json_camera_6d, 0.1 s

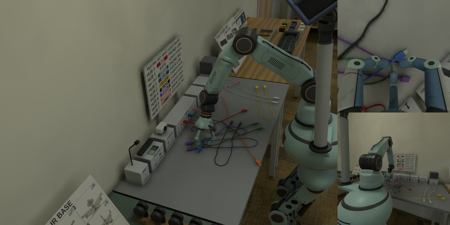R 169 165 1814, -13 96 25, -99 -14 3, 25, tips 0 -20 133, 18 11 133, -17 10 133. Base. Camera 1977, -9 -83 -55
{"arm": {"position": [0.169, 0.165, 1.814], "rotation": [-0.067, 0.247, -0.967, -0.990, -0.141, 0.033], "gripper": 0.025, "thumb": [0.000, -0.020, 0.133], "index": [0.018, 0.011, 0.133], "middle": [-0.017, 0.010, 0.133]}, "base": [0.000, 0.000, 0.000]}

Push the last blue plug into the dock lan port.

{"arm": {"position": [0.168, 0.171, 1.813], "rotation": [-0.075, 0.315, -0.946, -0.994, -0.099, 0.046], "gripper": 0.016, "thumb": [0.000, -0.016, 0.133], "index": [0.014, 0.008, 0.133], "middle": [-0.014, 0.008, 0.133]}, "base": [0.000, 0.000, 0.000]}
